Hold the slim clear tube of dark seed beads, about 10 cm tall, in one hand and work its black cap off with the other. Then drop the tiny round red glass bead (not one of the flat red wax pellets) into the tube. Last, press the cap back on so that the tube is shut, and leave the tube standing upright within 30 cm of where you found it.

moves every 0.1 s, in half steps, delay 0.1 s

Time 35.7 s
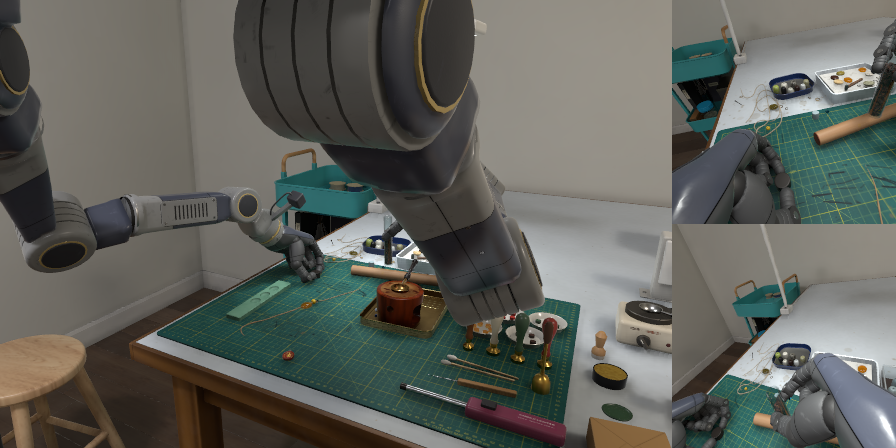C516 R526572478431567526536500593003t515535624i516561626m507545563r490544556l478542551e537545363 L490599486544588484465500406008t518470606i518439608m507456570r490460563l479461556e398552418

L499450498504500499500r500499498l500499498
L500434494511500497500e484496503
L501420489520500492500
R493498498 L499414484528500489500
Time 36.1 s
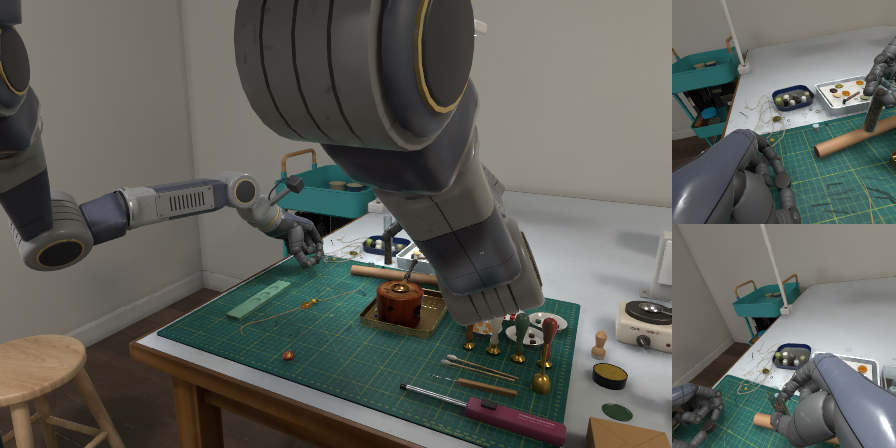C516 R526572478431567526536500593003t515535624i516561626m507545563r490544556l478542551e537545363 L490589485545588488465505406008t518470606i518439608m507456567r490459560l479459554e396552418

R485498498 L499412484532500488500i500503499m500499499r500499499
R466498498 L509424481530500489500t500498499i501503498m500499498r500499498l500500499
R444498500 L525446478522502491500i501504498m500500497l500499498
R425504502498500501500 L533472479513502494500t500497499m500500497r500499498
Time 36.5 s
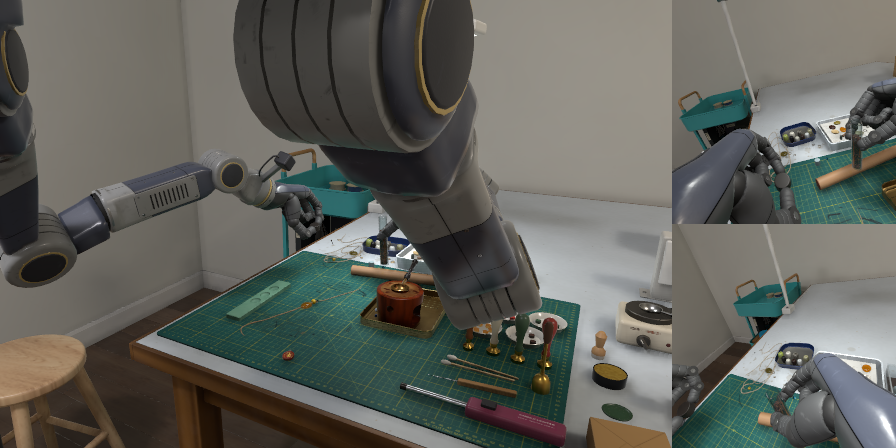C516 R522571478431567526536500593003t515535624i516561626m507545563r490544556l478542551e536546363 L491571483552585507467528410008t518470606i518439607m507456566r490459559l479459554e393556411

R415510503 L531494484506500498500t499498499m500499498r500499498l500499498
R423520502 L520502490t499500500i500502499l500500499
R444536500 L509502495t499501500m500500501r500500501l501501501
R468538499501500502500 L501500498m500501502
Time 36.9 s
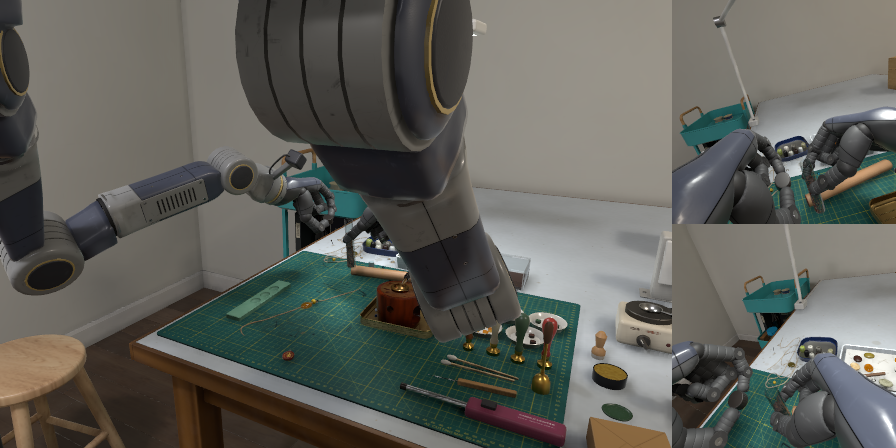C516 R505574479431567526536501593003t515535624i516561626m507545563r490544556l478542551e530549363 L497567480554583512467534412008t518469606i518438608m507455563r490458557l478458551e396557410

R487528498 Lt500498499i501504499m500501503r500500502l501501502
R498512499
R499504498
hold
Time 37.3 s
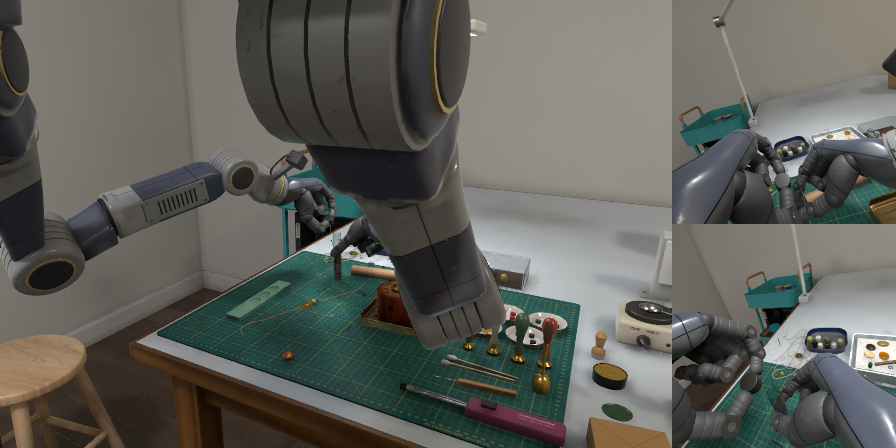C516 R501581480430567526536501593003t515535624i516561626m507545563r490544556l478542551e527551363 L497568480554583512467534412008t518470606i518439608m507456566r490458559l479459553e396557410

hold
hold
hold
hold
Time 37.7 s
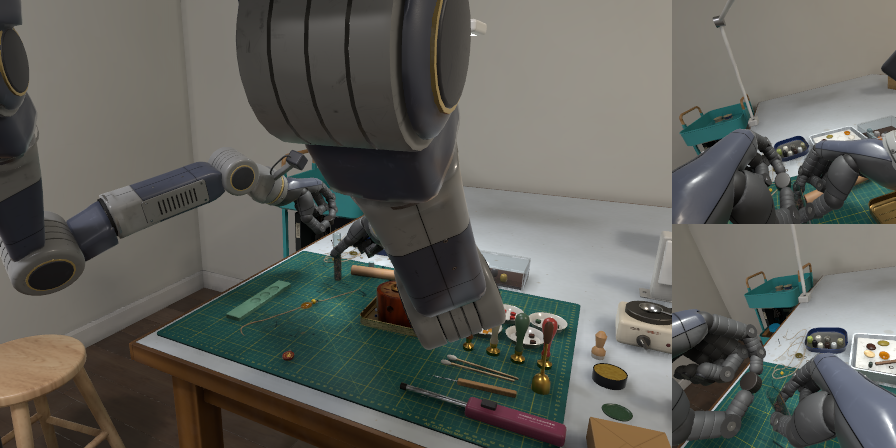C516 R501581480430567526536501593003t515535624i516561626m507545563r490544556l478542551e527551363 L497568480554583512467534412007t518469606i518439608m507456566r490458559l479459554e396557410

hold
hold
hold
hold
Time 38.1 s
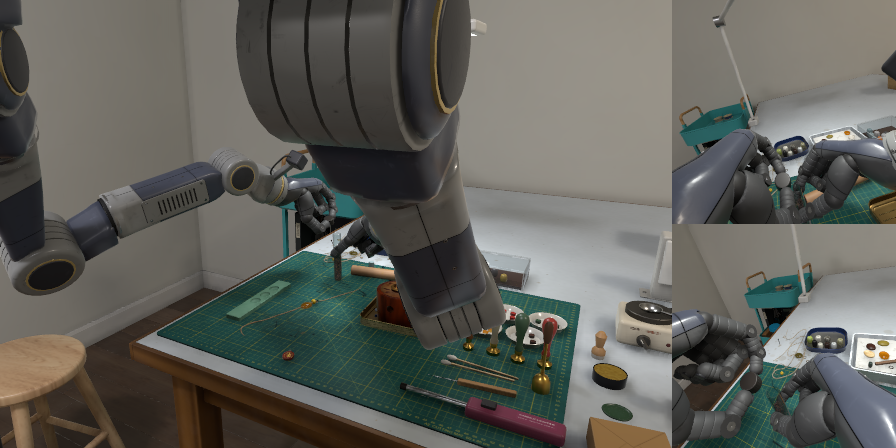C516 R501581480430567526536501593003t515535624i516561626m507545563r490544556l478542551e527551363 L497568480554583512467534412007t518469606i518439608m507456566r490458559l479459554e396557410

hold
hold
hold
R503498497
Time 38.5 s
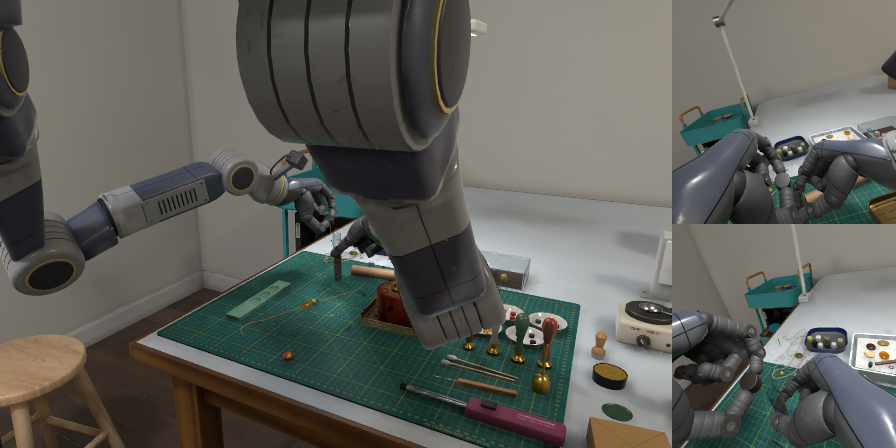C516 R501581480430567526536501593003t515535624i516561626m507545563r490544556l478542551e527551363 L497568480554583512467534412007t518469606i518439608m507456566r490458559l479459554e396557410

R507498496
hold
hold
hold
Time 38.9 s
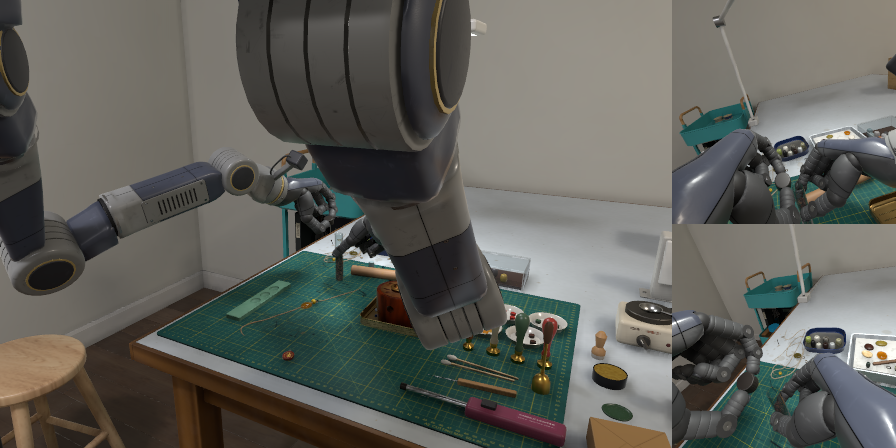C516 R502581479430567526536501593003t515535624i516561626m507545563r490544556l478542551e528551363 L497568480554583512467534412007t518469606i518439608m507456566r490458559l479459554e396557410

hold
hold
hold
hold
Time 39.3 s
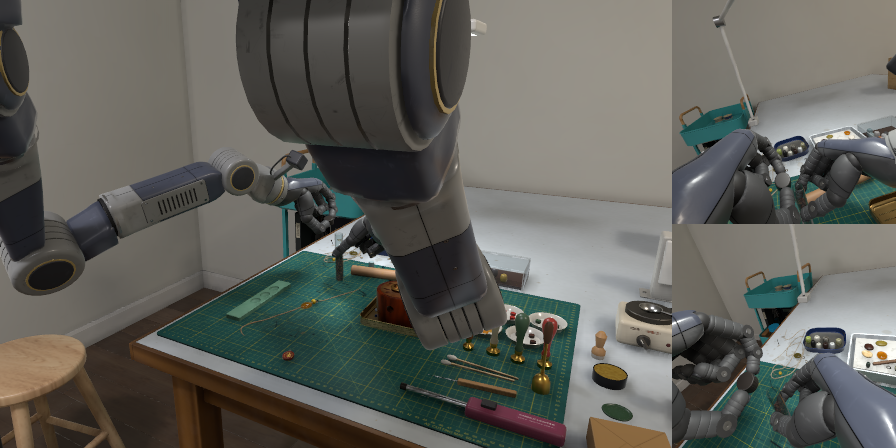C516 R502581479430567526536501593003t515535624i516561626m507545563r490544556l478542551e528551363 L497568480554583512467534412007t518469606i518439608m507456566r490458559l479459554e396557410

hold
hold
hold
hold
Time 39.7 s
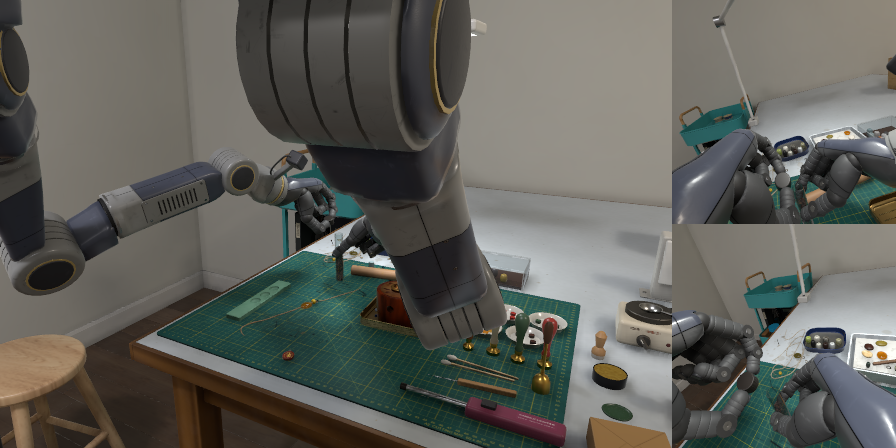C516 R502581479430567526536501593003t515535624i516561626m507545563r490544556l478542551e528551363 L497568480554583512467534412007t518469606i518439608m507456566r490458559l479459554e396557410

hold
hold
hold
hold
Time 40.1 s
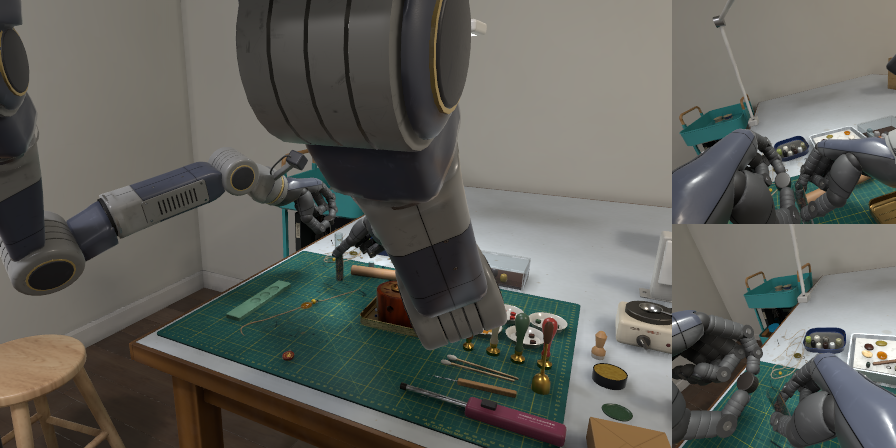C516 R502581479430567526536501593003t515535624i516561626m507545563r490544556l478542551e528551363 L497568480554583512467534412007t518469606i518439608m507456566r490458559l479459554e396557410

hold
hold
hold
hold
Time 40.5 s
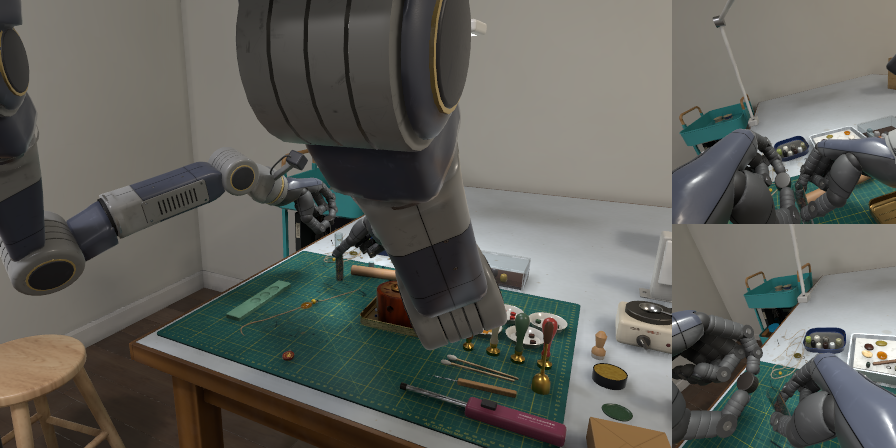C516 R502581479430567526536501593003t515535624i516561626m507545563r490544556l478542551e528551363 L497568480554583512467534412007t518469606i518439608m507456566r490458559l479459554e396557410

hold
hold
hold
hold
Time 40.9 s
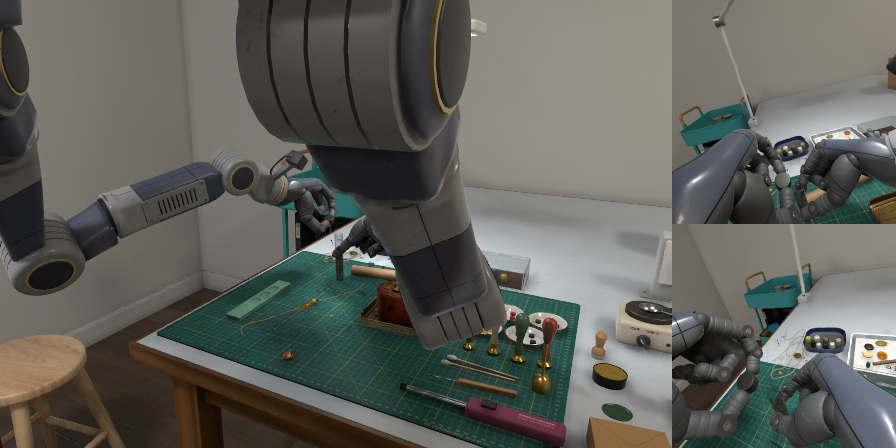C516 R502581479430567526536501593003t515535624i516561626m507545563r490544556l478542551e528551363 L497568480554583512467534412007t518469606i518439608m507456566r490458559l479459554e396557410

hold
hold
hold
hold
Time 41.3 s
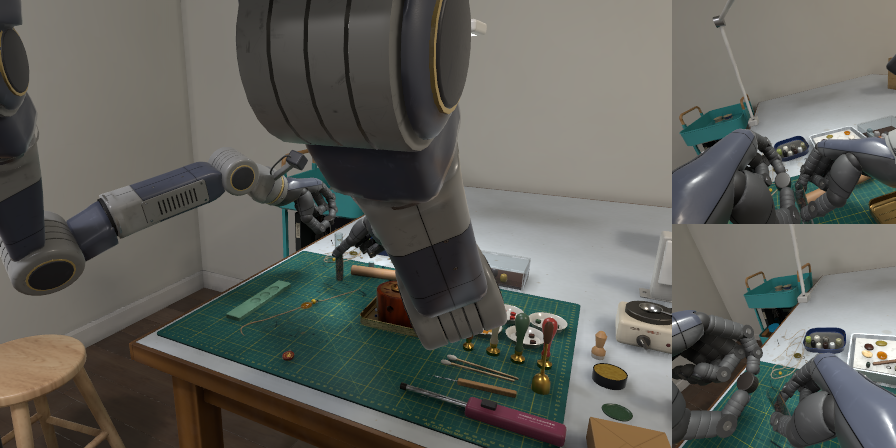C516 R502581479430567526536501593003t515535624i516561626m507545563r490544556l478542551e528551363 L497568480554583512467534412007t518469606i518439608m507456566r490458559l479459554e396557410

hold
hold
hold
hold
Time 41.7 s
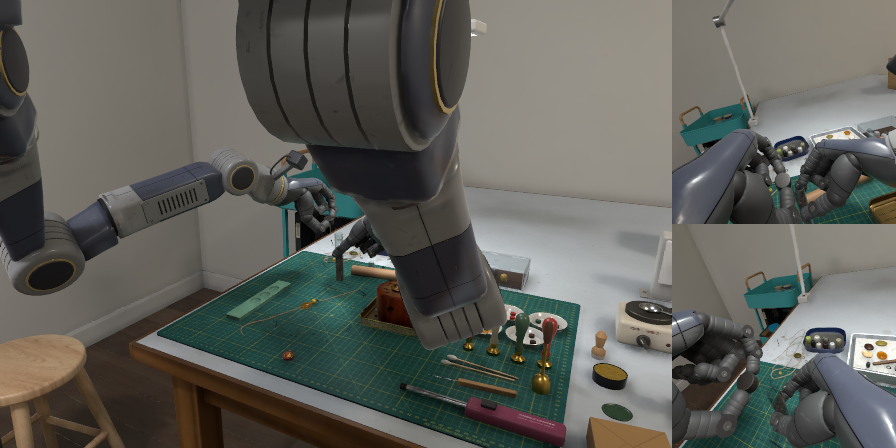C516 R502581479430567526536501593003t515535624i516561626m507545563r490544556l478542551e528551363 L497568480554583512467534412007t518469606i518439608m507456566r490458559l479459554e396557410

hold
hold
hold
hold
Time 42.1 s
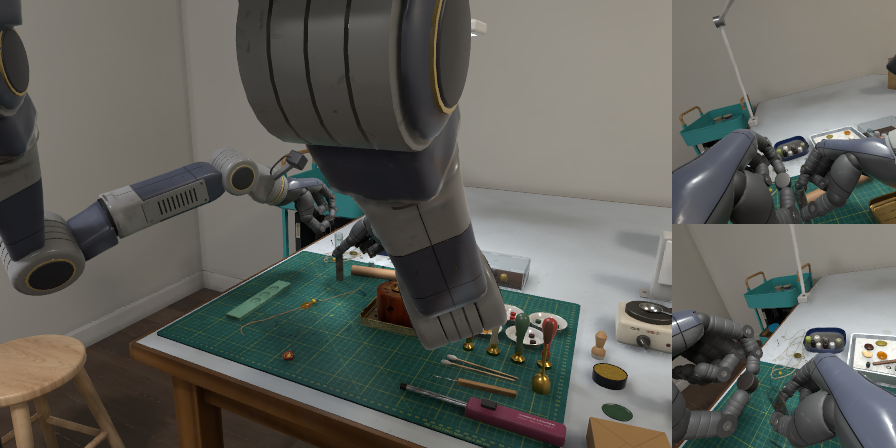C516 R502581479430567526536501593003t515535624i516561626m507545563r490544556l478542551e528551363 L497568480554583512467534412007t518469606i518439608m507456566r490458559l479459554e396557410

hold
hold
hold
hold
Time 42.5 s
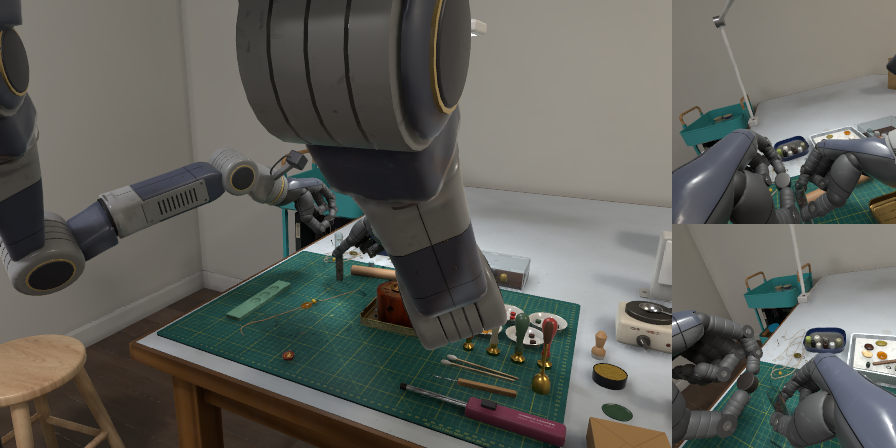C516 R502581479430567526536501593003t515535624i516561626m507545563r490544556l478542551e528551363 L497568480554583512467534412007t518469606i518439608m507456566r490458559l479459554e396557410

hold
hold
hold
hold
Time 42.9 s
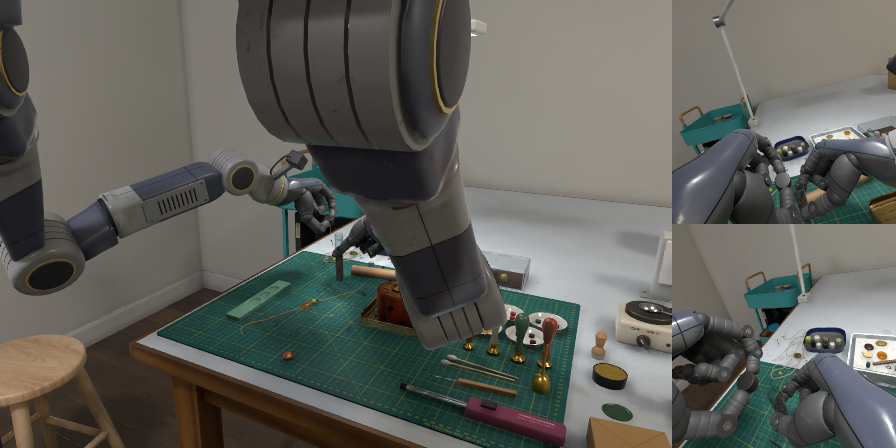C516 R502581479430567526536501593003t515535624i516561626m507545563r490544556l478542551e528551363 L497568480554583512467534412007t518469606i518439608m507456566r490458559l479459554e396557410

hold
hold
hold
hold
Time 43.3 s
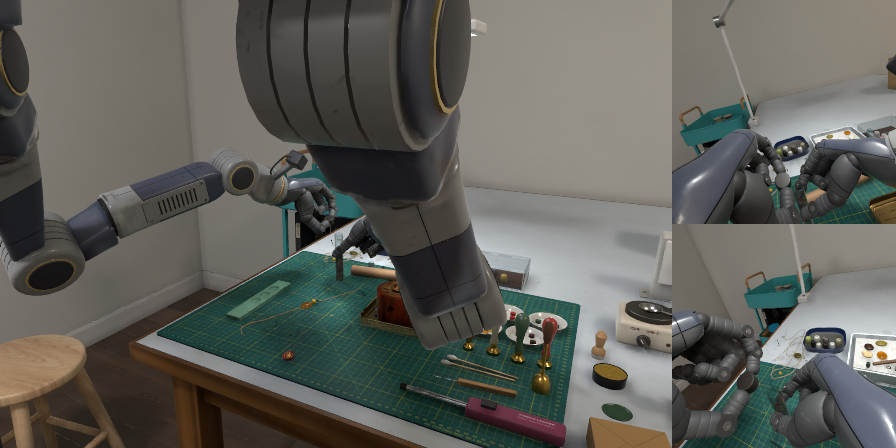C516 R502581479430567526536501593003t515535624i516561626m507545563r490544556l478542551e528551363 L497568480554583512467534412007t518469606i518439608m507456566r490458559l479459554e396557410

hold
hold
hold
hold
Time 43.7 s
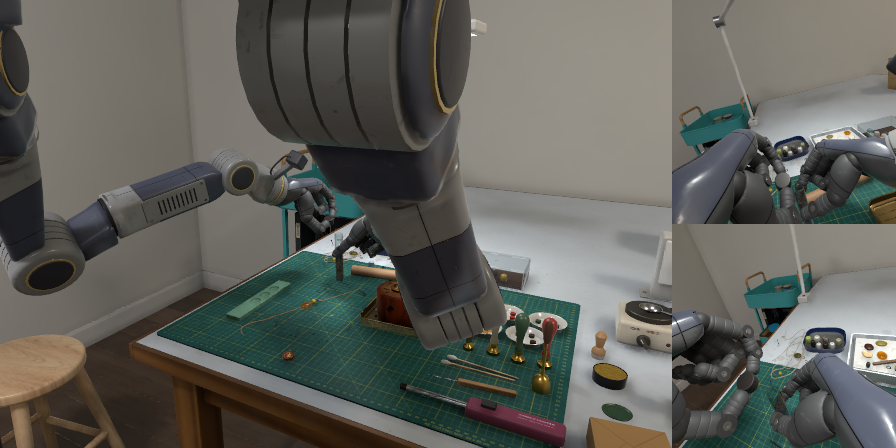C516 R502581479430567526536501593003t515535624i516561626m507545563r490544556l478542551e528551363 L497568480554583512467534412007t518469606i518439608m507456566r490458559l479459554e396557410

hold
hold
hold
hold
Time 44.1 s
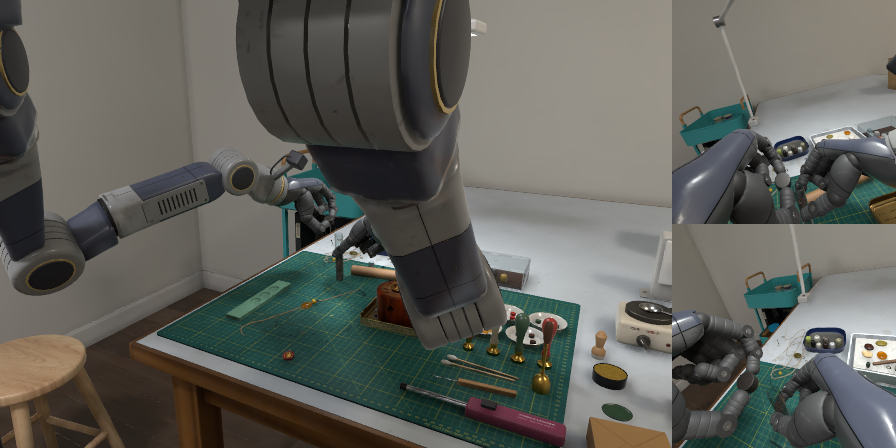C516 R502581479430567526536501593003t515535624i516561626m507545563r490544556l478542551e528551363 L497568480554583512467534412007t518469606i518439608m507456566r490458559l479459554e396557410

hold
hold
hold
hold
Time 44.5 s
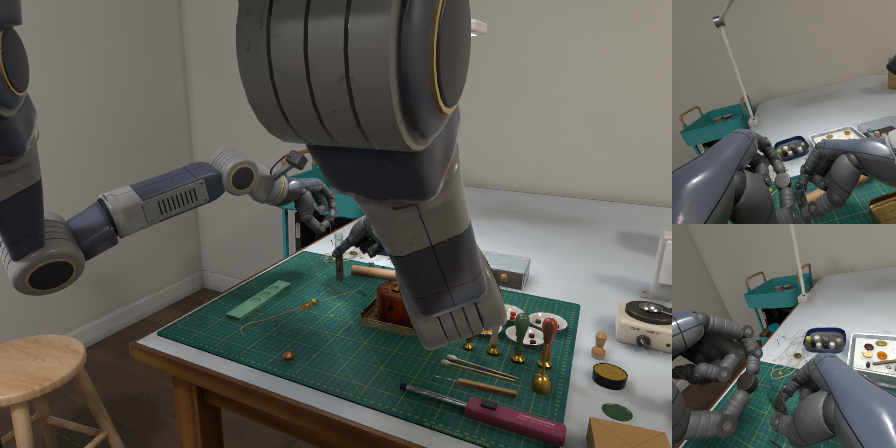C516 R502581479430567526536501593003t515535624i516561626m507545563r490544556l478542551e528551363 L497568480554583512467534412007t518469606i518439608m507456566r490458559l479459554e396557410

hold
hold
hold
hold
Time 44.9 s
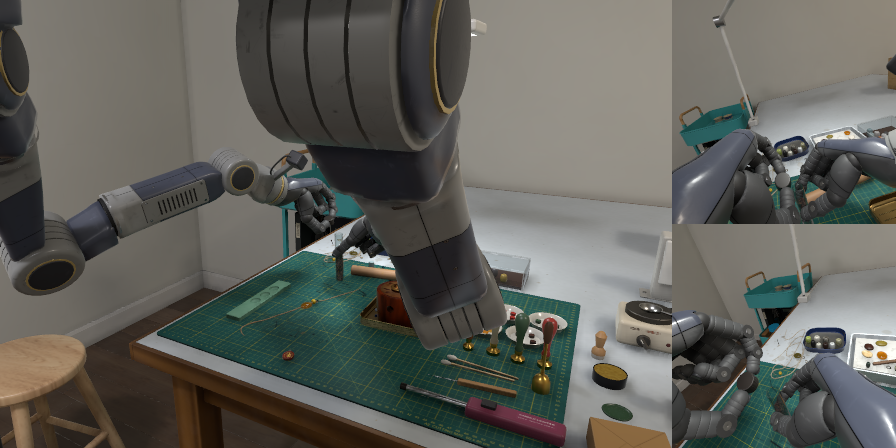C516 R502581479430567526536501593003t515535624i516561626m507545563r490544556l478542551e528551363 L497568480554583512467534412007t518469606i518439608m507456566r490458559l479459554e396557410

hold
hold
hold
hold
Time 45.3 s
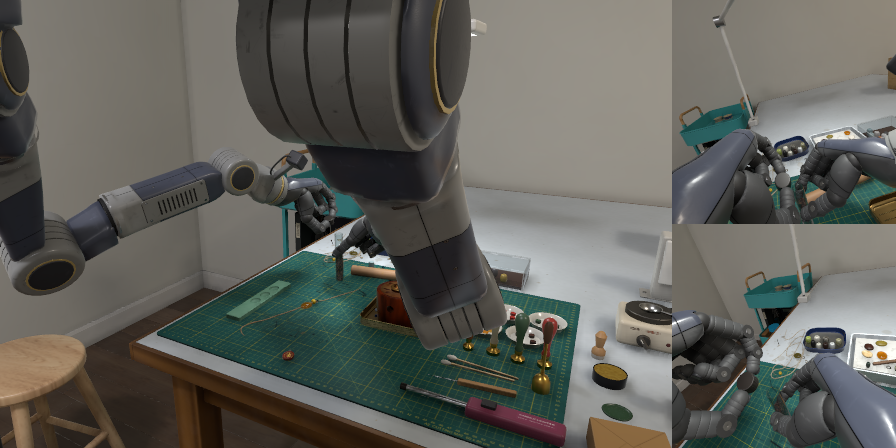C516 R502581479430567526536501593003t515535624i516561626m507545563r490544556l478542551e528551363 L497568480554583512467534412007t518469606i518439608m507456566r490458559l479459554e396557410

hold
hold
hold
L503502497t501498499i501506497
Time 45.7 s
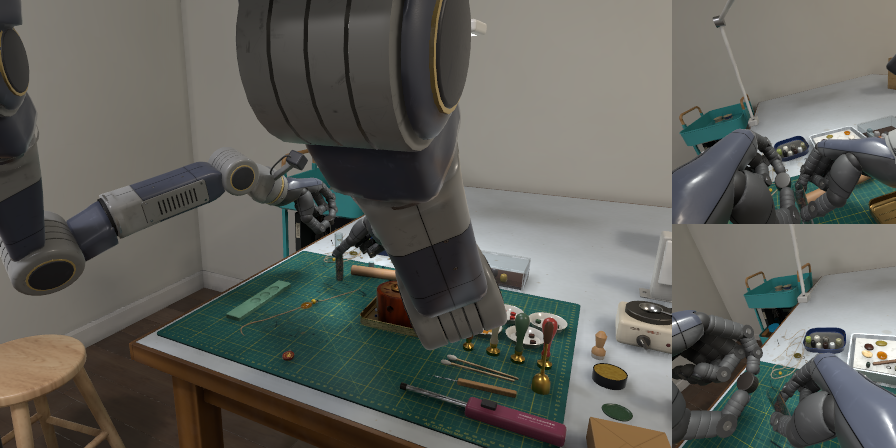C516 R502581479430567526536501593003t515535624i516561626m507545563r490544556l478542551e528551363 L497568480554583512467534412007t518469606i518439608m507456566r490458559l479459554e396557410

L508506498t501497499m500500498r499500499l500499499e502496508
L516510497r499500498l500499498e507496508
L522514496m500499498r500499498e514500504
L517516495m500499498r500499498e513502500
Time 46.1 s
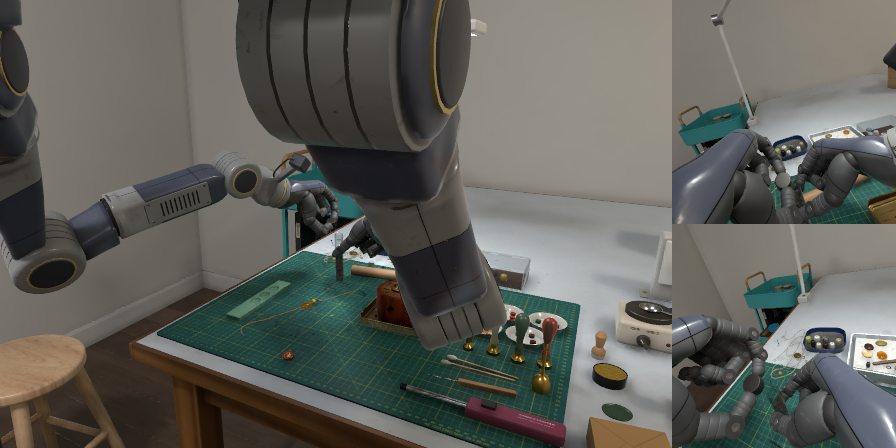C516 R502581479430567526536501593003t515535624i516561626m507545563r490544556l478542551e528551363 L499569480554583512467534412007t519469607i518439608m507456565r490458558l478459553e397557411

L509516495l500500499e508502498
L503512497e503502497
L501508498e502500499
L502504499
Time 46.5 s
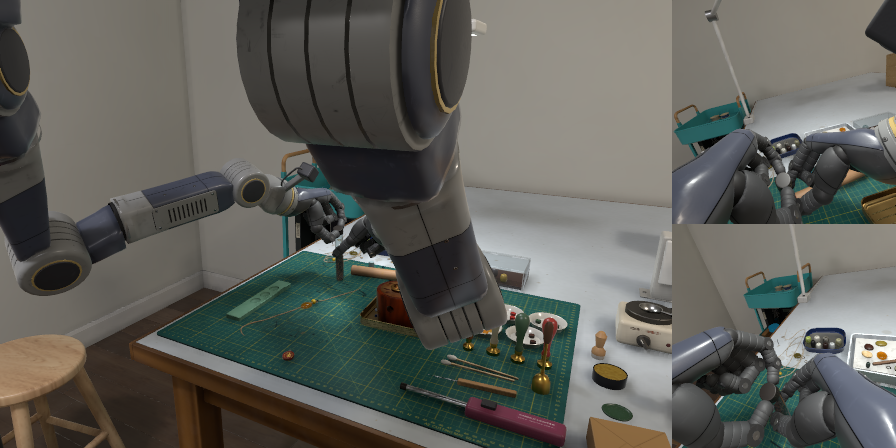C516 R502581479430567526536501593003t515535624i516561626m507545563r490544556l478542551e528551363 L501573479554583512467534412008t519469607i518439608m507455563r490457556l478458551e399558410

L501500502
L501498504
Rt501512496i501488496 L501498504
L502498501
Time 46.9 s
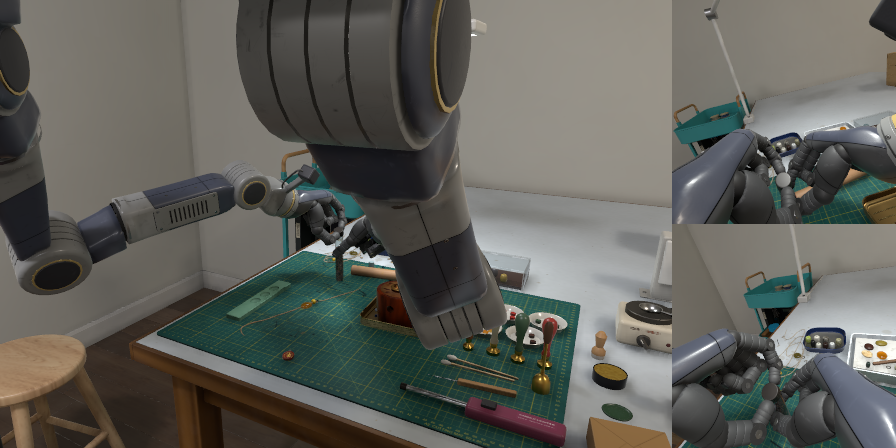C516 R502581479430567526536501593003t515535624i516561626m507545563r490544556l478542551e528551363 L502573480554583512467534412008t519469607i518439608m507455563r490457556l478459551e399557411

L502498501
L500498500496500501500
L500498500490500503500
L500500500485500505500
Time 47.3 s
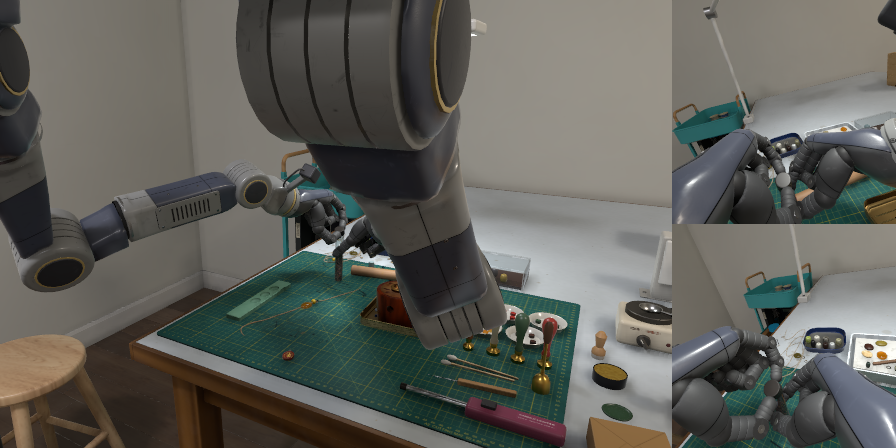C516 R502581479430567526536501593003t515535624i515561626m507545563r490544556l478542551e528551363 L502573481554584511467533412008t519469607i518439608m507455563r490457556l478459551e400557412

L500500500481500508500
L500500500480500508500
L500500500478500509500
L500498500478500509500
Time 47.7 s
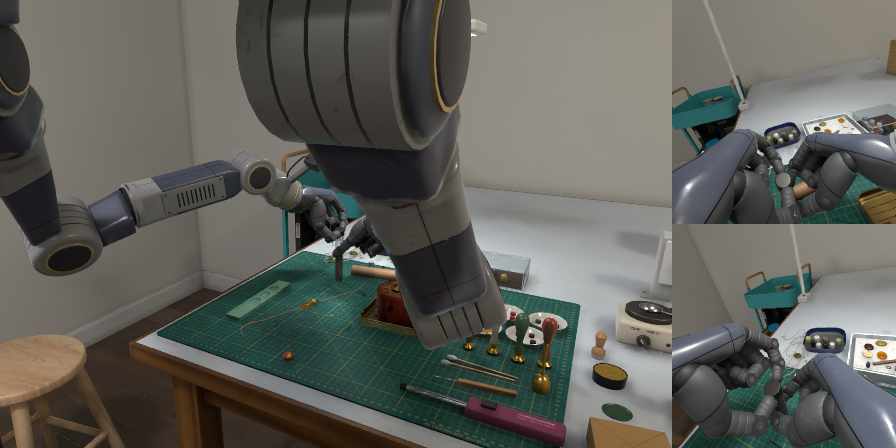C516 R502581479430567526536501593003t515535624i515561626m507545563r490544556l478542551e528551363 L502574481550587499466519408008t519469607i518439608m507455563r490457556l478459551e401552418

L500498500480500508500
L500498500485500507500t499497498
L502498499489500503500
L501500498
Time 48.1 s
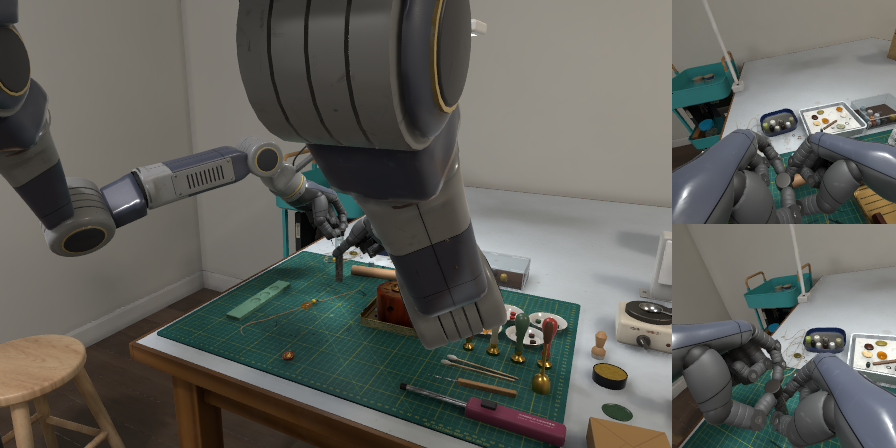C516 R502581479430567526536501593003t515535624i515561626m507545563r490544556l478542551e528551363 L502574481545588486465503406008t519469607i518439608m507455563r490457556l478459551e403548424

L499500496
L496502495
hold
L499500498
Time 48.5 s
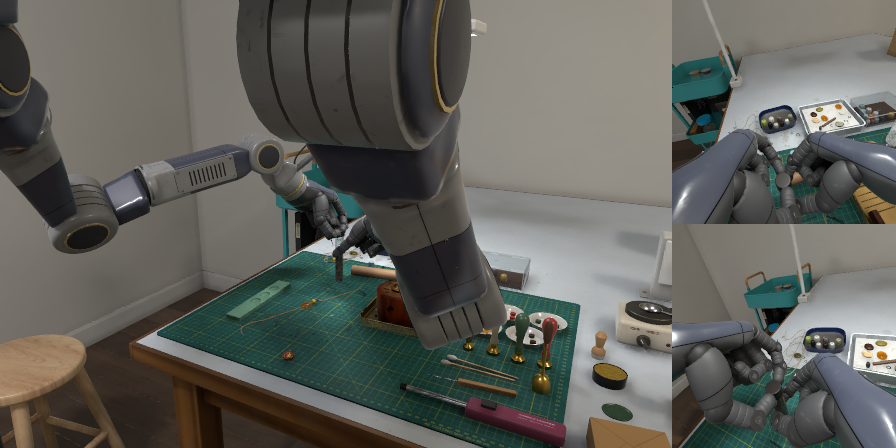C516 R502581479430567526536501593003t515535624i515561626m507545563r490544556l478542551e528551363 L502574480544588484465500406008t519469607i518439608m507455563r490457556l478459551e404547424

hold
hold
hold
hold
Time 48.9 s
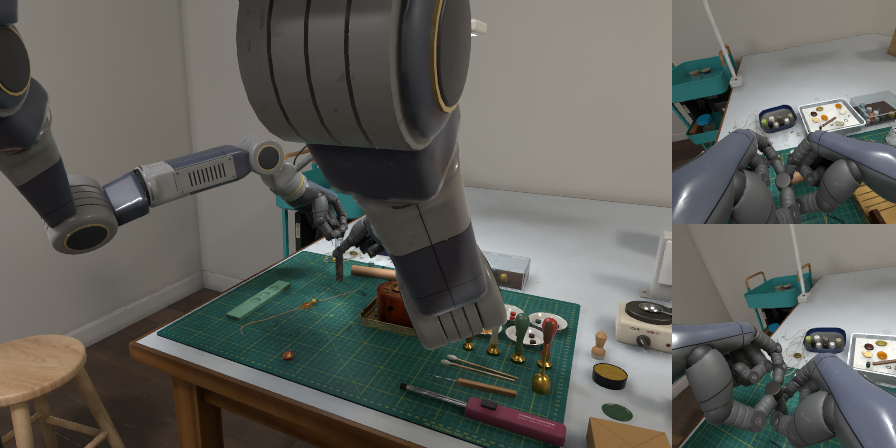C516 R502581479430567526536501593003t515535624i515561626m507545563r490544556l478542551e528551363 L502575480544588484465500406008t519469607i518439608m507455563r490457556l478459551e404547424

hold
hold
L501502496
L500506494t499495497i501508496
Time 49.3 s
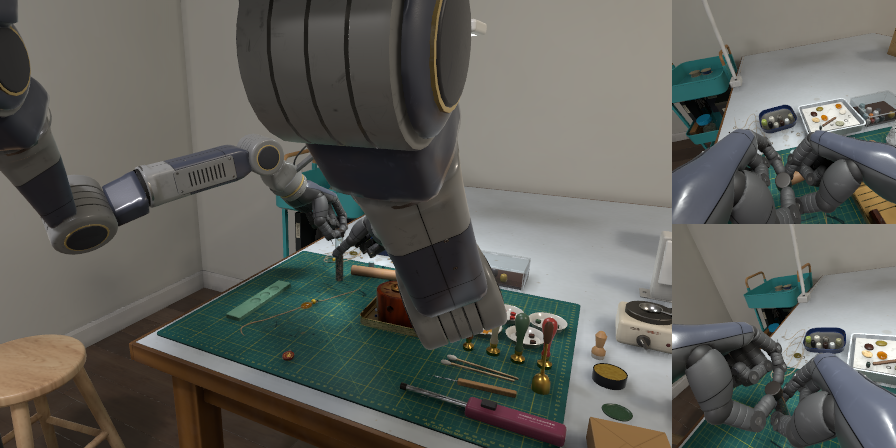C516 R502581479430567526536501593003t515535624i515561626m507545563r490544556l478542551e528551363 L502575480544588484465500406008t519469607i518439608m507455563r490457556l478459551e404547424

L500508494
L501510496
L499512496
L499516496t499493497i502510496
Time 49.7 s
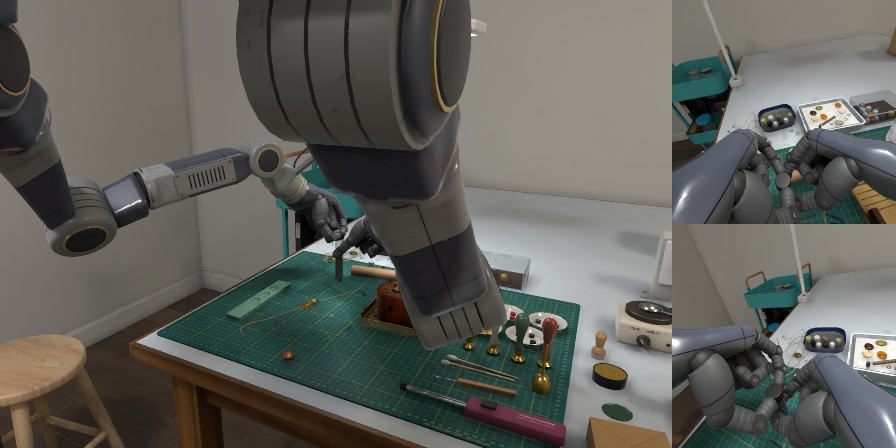C516 R502581479430567526536501593003t514535624i515561626m507545563r490544556l478542551e528551363 L502576480544588484465501406008t518469606i518439608m507455563r490457556l478459551e404548423

L499518498t499492496i502511495e501498504
L499520496499500502500t499490496i502512494
L499514496t500489495i502513494
Lt500488495i502514494
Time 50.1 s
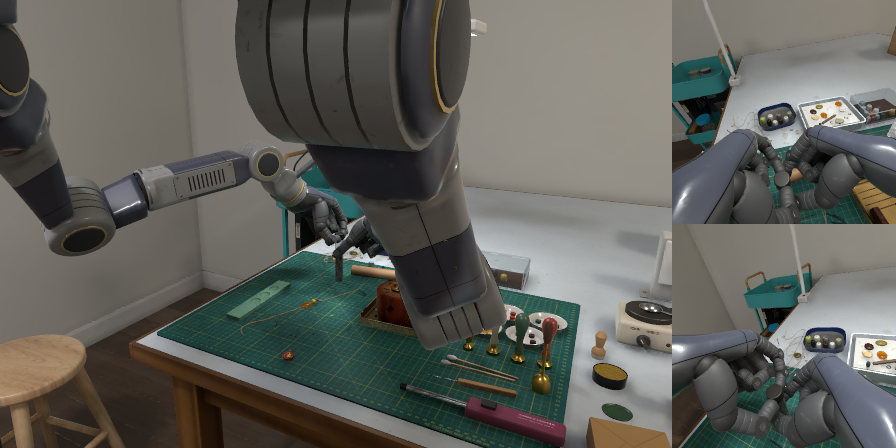C516 R502581479430567526536501593003t514535624i515561626m507545563r490544556l478542551e528551363 L502577480544588484465501406006t518469606i519440606m507455563r490457556l478459551e403548423

Lt500487494i502514493
hold
hold
hold
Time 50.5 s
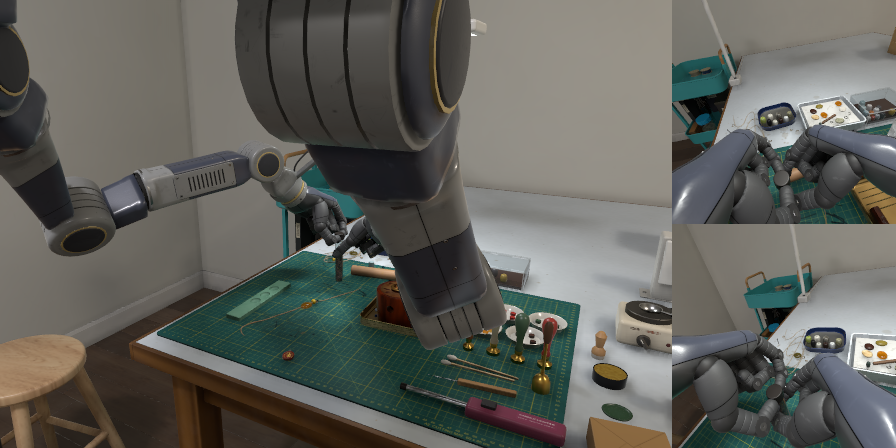C516 R502581479430567526536501593003t514535624i515561626m507545563r490544556l478542551e528551363 L502577480544588484465501406006t519468605i518440606m507455563r490457556l478459551e403548423

hold
hold
hold
L499502496
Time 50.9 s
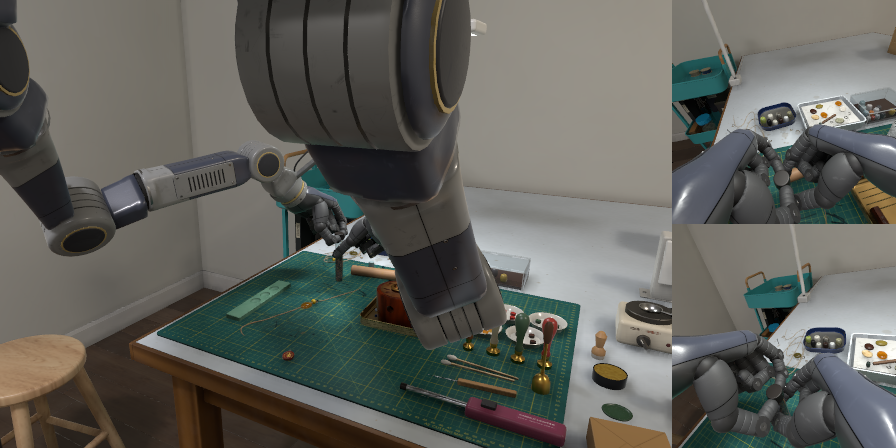C516 R502581479430567526536501593003t514535624i515561626m507545563r490544556l478542551e528551363 L502577480544588484465501406006t519468605i518440606m507455563r490457556l478459551e403548423

L499492496t500491496i502511495
L501492498t500497499i501504499
Lt500501499i500500499
Lt500502499i500499499
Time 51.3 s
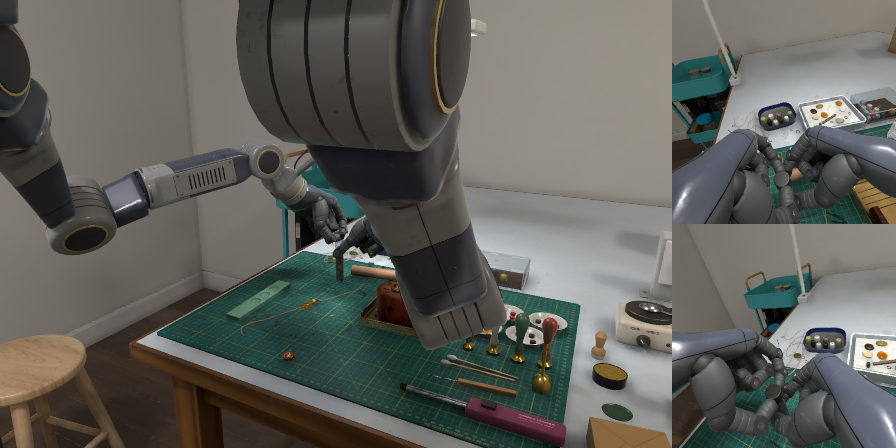C516 R502581480430567526536501593003t514535624i515561625m507545563r490544556l478542551e528551363 L502576480544589484465500406006t518468606i518439607m507455563r490457556l478459551e403548424

L499498496t500504501i499498499
Lt500504501i500497500
Lt499506500i499494500m500501505r500502503l500500503
Lt499504500i499494501m500500506r500503504l500501503
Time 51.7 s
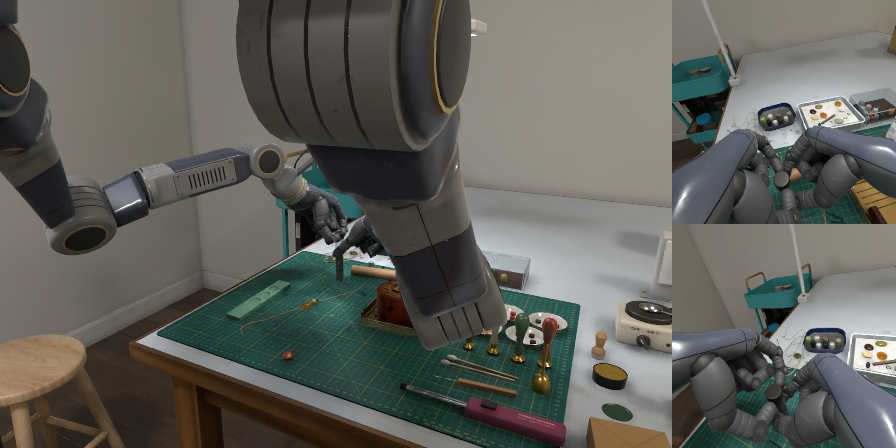C516 R502581479430567526536501593003t514535624i515561626m507545563r490544556l478542551e528551363 L502576480544588484465500406012t518472607i518436607m507455563r490457556l478459551e403548424

Lt499502500i499497501m500500506r500502506l501502506
Lm500500506l501501503
L499496498t499502500i500498500m500501505l500500503
L498488499r500500502l500500502
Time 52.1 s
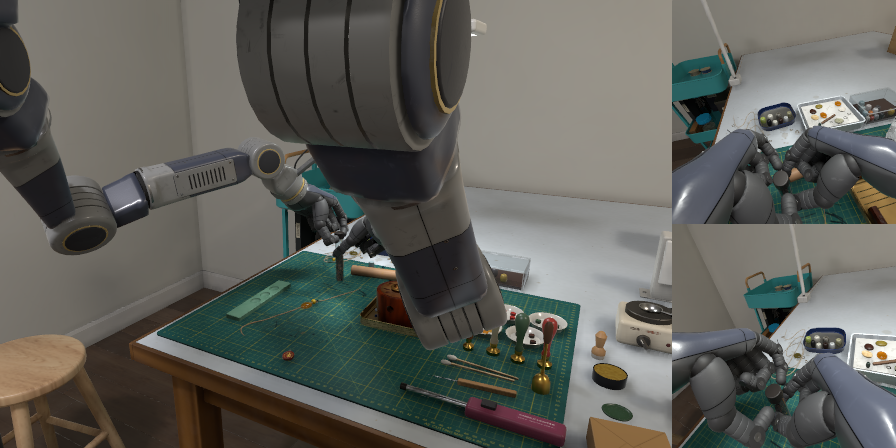C516 R502581479430567526536501593003t514535624i515561626m507545563r490544556l478542551e528551363 L502576480544588484465500406018t517476606i517431608m507456571r490460562l478460556e403548424

L496476499t499504500i499496500r500500502
Rt501506498i501493498m500500502r500499502l501499501 L489460503499500498500t499508502i499492502r500500502
Rt501497499i500502499m500499504r500498506l501497503 L479448506498500494500r500500502l501500501
Rt501490500i500508500m499499509l501498507 L456444513497500490500i499495501
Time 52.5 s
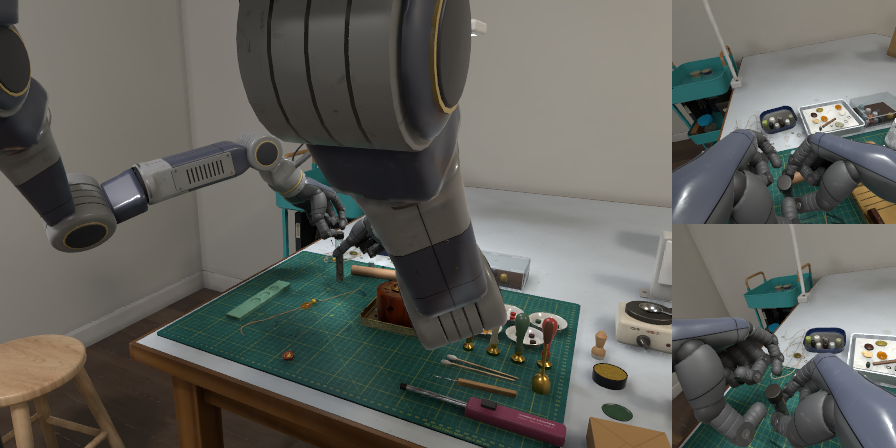C516 R502581479430567526536501593003t514535624i515561626m507545563r490543556l478541551e528551363 L501571480544588484465500406025t516481607i516425608m507456574r490460565l478460558e403547425

Rt501490500i500508500m499499506 L435442522493500485500l500501501e458494498
Rt500492501m500500503r500500502l500500504 L426442525492500481500e453494496
Rt500497500m500500502r500500502 L428444526492500481500e458494494
Rm500500502r500500502l500500501 L437450521493502483500
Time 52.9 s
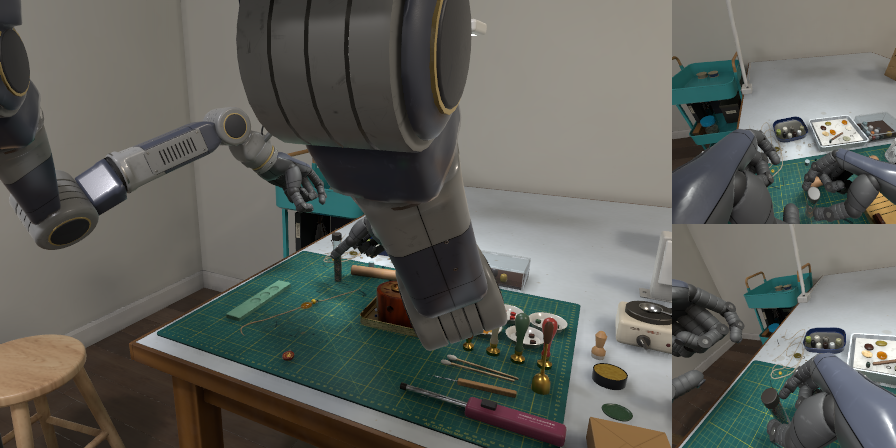C516 R502581479430567526536501593016t515525624i516569625m506543571r490542562l479539558e528551363 L489559485553582481465500406032t516485608i515421609m507456574r490460566l478461560e394546424

R503498497t500498500i499502500m500500502r500500502l500500501 L447458518495502485500
R509492495m500500502 L464472511497500490500
R516482491t500495500i500504500r500499501 L478482504498500494500
R528470487t500492500i500508500r500499501 L492490500
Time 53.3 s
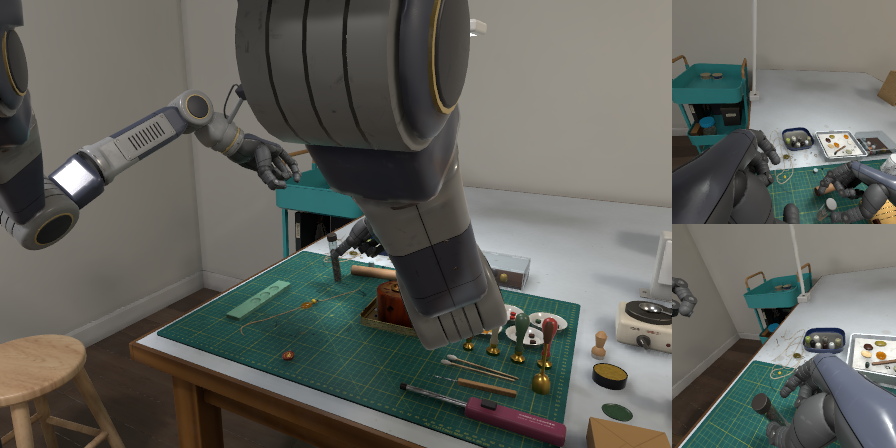C516 R502580479430567526536501593019t515523624i515571625m506543573r490541565l479539560e528551363 L477550489562575477465500406032t516485608i515421609m507456574r490460566l478461560e389545423

R537462483 L498496499
R546446480t500495500e531488493
R554432477
R560424476
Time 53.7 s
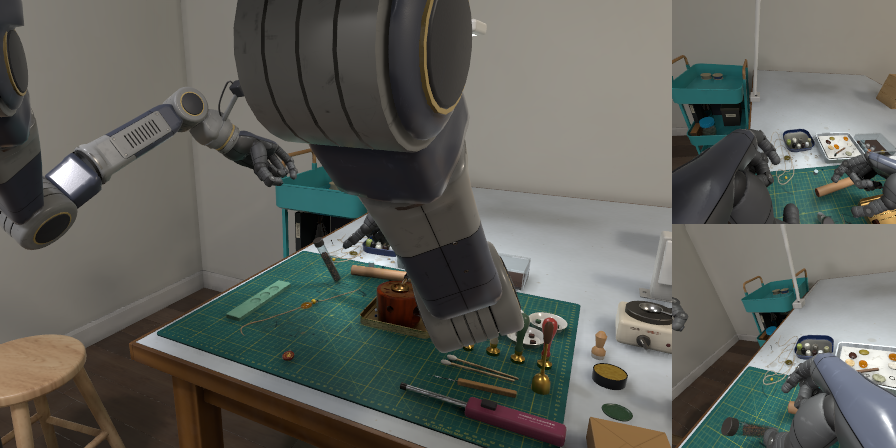C516 R510572476430567526536501593031t515515624i515579625m506543574r490540566l479539560e532550360 L476549490562575477465500406032t516485608i515421609m507456574r490460566l478461560e388545422

R560424476
R554428479
R547438482
R533456486
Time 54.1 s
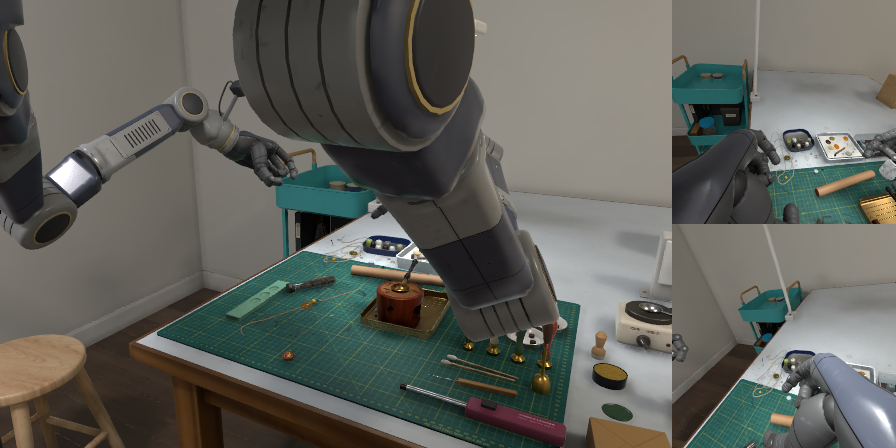C516 R523556472430567526536501593032t515514624i515579625m506543574r490540566l479539560e539546359 L476549489562575477465500406032t516485608i515421609m507456574r490460566l478461560e388545422

R520472490
R508486493
hold
R499500498
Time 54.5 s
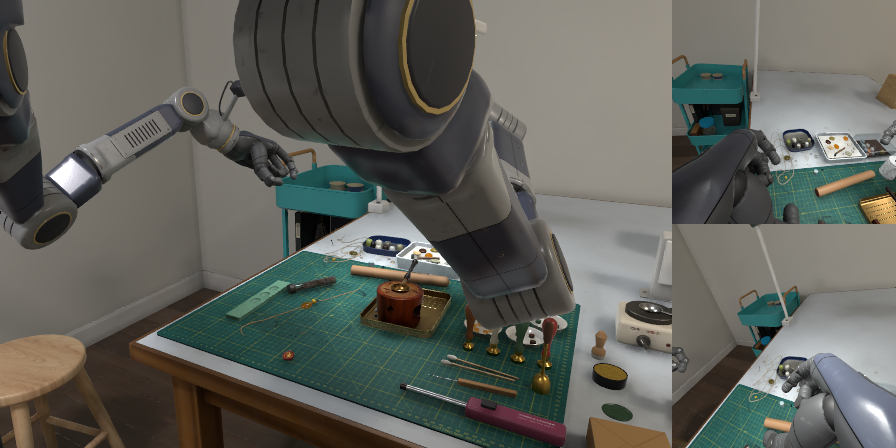C516 R528549470430567526536501593032t515514624i515579625m506543574r490540566l479539560e542544360 L476549489562575477465500406032t516485608i515421609m507456574r490460566l478461560e388545422

hold
hold
hold
hold
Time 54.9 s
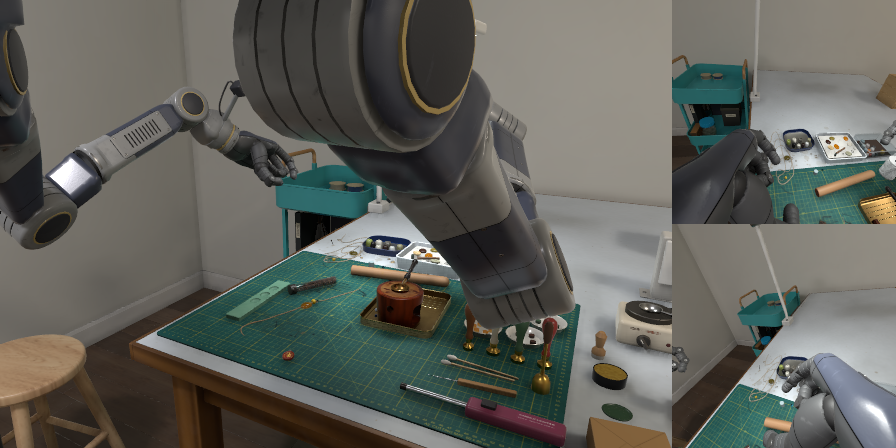C516 R528549470430567526536501593032t515514624i515579625m506543574r490540566l479539560e542544360 L476549489562575477465500406032t516485608i515421609m507456574r490460566l478461560e388545422

L501500498
hold
hold
hold
